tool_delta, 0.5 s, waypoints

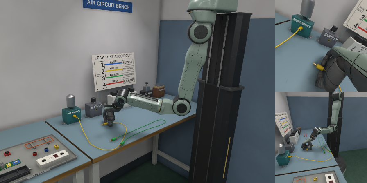R -181 596 1257, -12 99 -7, -47 0 88, 12, tips 22 34 128, 24 78 130, 8 52 89, -13 48 80. Base. Camera 1413, 1 28 96, 100 -3 0

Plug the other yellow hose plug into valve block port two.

R500500501501500500491t500505500i500491500m500500500r500500499 B500500500
